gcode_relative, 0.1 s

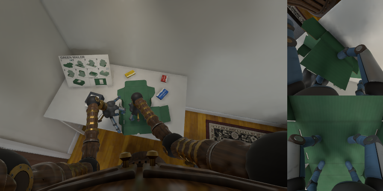R 537 16 19, 0 -1 -100, 70 72 -1, 119, tips 0 -71 178, 66 0 176, 0 67 176, -66 -2 177. L 514 158 88, 1 -50 -86, -2 86 -50, 28, tips 0 24 163, 146 0 157, 0 -24 163, -147 0 157. Base. Camera 96 -2 1140, 48 -3 -88, -6 -100 0

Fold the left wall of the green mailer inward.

T1 G91 G1 X0.0 Y0.0 Z0.0 A0.0 B0.0 C0.0 S98.5
T2 G91 G1 X0.0 Y16.1 Z-1.5 A0.0 B0.0 C0.0 S26.6
M100 (base) 0.2 -0.1 0.0
